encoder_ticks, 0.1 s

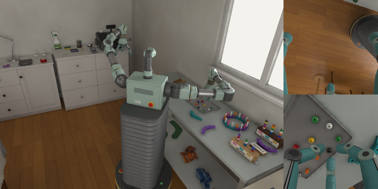R joints 88 81 -80 113 -129 120 24, 379 -455 124, 0 0 -100, -84 55 0, 24, tips 0 -20 147, 17 10 147, -17 10 147. L joints 141 42 -128 61 -111 138 -131, 498 414 398, 0 0 -100, 0 -100 0, 142, tips 0 82 147, 71 -41 147, -71 -41 147. Torso joints 318. Base. Camera -1323 -428 1044, 82 29 -49, 34 -94 2
3047,2972,1140,3332,584,3418,2318,24,0,-20,147,17,10,147,-17,10,147,3656,2524,596,2741,782,3620,558,142,0,82,147,71,-41,147,-71,-41,147,318,0,0,2048

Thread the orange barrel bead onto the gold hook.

3061,2865,1107,3324,591,3393,2413,24,0,-20,147,17,9,147,-18,10,147,3658,2524,593,2742,785,3617,559,142,0,82,147,71,-41,147,-71,-41,147,318,0,0,2048
